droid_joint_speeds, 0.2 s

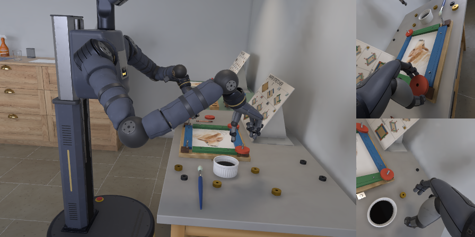R joints 40 39 -15 93 56 -86 -12, 601 -301 154, 1 0 -100, 86 50 1, 68, tips 15 5 124, 24 89 125, 7 88 125, -10 40 66, -21 39 59. L joints 34 56 -48 132 52 -67 19, 411 143 85, 0 1 -100, -71 71 0, 51, tips 15 -13 124, 24 -79 125, 7 -79 125, -10 -43 55, -22 -42 51. Torso joints 620. Base. Camera 420 -1220 501, -5 95 -31, 100 6 4

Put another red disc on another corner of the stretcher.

[0.00, 0.00, 0.00, 0.00, 0.00, 0.00, 0.00, 0.29, 0.000, 0.000, 0.000, 0.000, 0.000, 0.000, 0.000, 0.000, 0.000, 0.000, 0.000, 0.000, 0.000, 0.000, 0.000, -0.07, 0.02, -0.01, -0.02, -0.05, 0.09, -0.02, 0.62, 0.000, 0.000, 0.000, 0.000, 0.000, 0.000, 0.000, 0.000, 0.000, 0.000, 0.000, 0.000, 0.000, 0.000, 0.000, 0.000, 0.000, 0.000, 0.00]
